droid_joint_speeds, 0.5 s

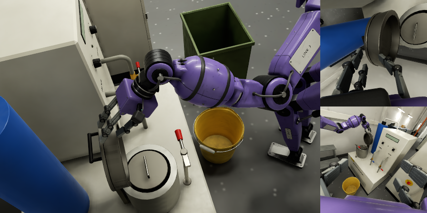R joints 64 60 6 104 -58 80 -42, 557 -120 1166, 4 95 -31, 100 -3 5, 128. L joints 24 67 53 77 35 -83 -79, 464 843 1000, 40 53 -75, -53 -53 -65, 53. Torso joints 383. Camera 39 1101 1701, 40 -45 -80, -83 -54 -12

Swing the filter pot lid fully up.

[0.00, 0.00, 0.00, 0.00, 0.00, 0.00, 0.00, 0.00, 0.23, 0.16, -0.21, -0.40, 0.01, 0.20, -0.10, 0.60, 0.000]
